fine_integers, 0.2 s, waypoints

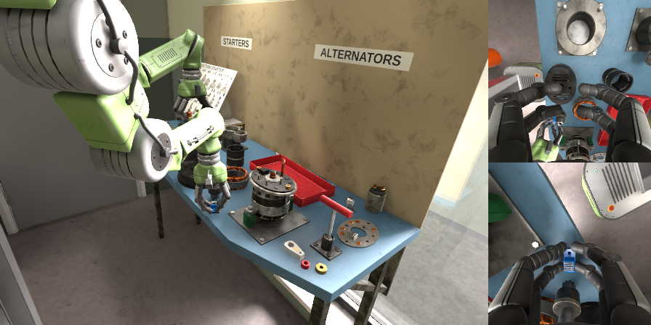R 411 65 20, 6 -3 -100, -86 50 -7, 4, tips 19 -11 145, 18 9 145, -18 14 146, -18 -16 147. L 486 337 194, 0 -1 -100, 100 0 0, 22, tips 18 19 131, 18 -19 130, -18 -18 130, -18 18 130. Base. Camera 68 -541 500, 54 72 -43, 81 -58 4
41085,6534,1967,-15473,26878,-936,438,1852,-1089,14537,1842,950,14477,-1842,1420,14620,-1842,-1584,14654,48621,33678,19373,22185,22158,-74,2198,1842,1886,13055,1842,-1913,13034,-1842,-1837,13031,-1842,1830,13030,0,0,0

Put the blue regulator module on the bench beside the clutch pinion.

41071,6494,1850,-15491,26896,-955,0,1852,-271,14180,1842,-173,13972,-1842,-234,13919,-1842,166,13954,48639,33680,19364,22189,22162,-76,2186,1842,1891,13044,1842,-1940,13047,-1842,-1777,13040,-1842,1771,13039,3,5,1
